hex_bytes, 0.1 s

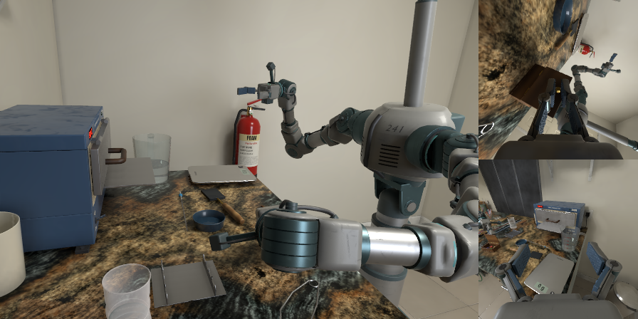R 36 89 1137, -73 7 -68, -68 -4 73, 96. L 70 288 544, -2 39 92, -21 -90 37, 10. Base. Camera 376, 2 29 96, 100 -6 0

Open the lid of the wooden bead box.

8008008008008008000008287F17F87AE7BB786E8F800800800
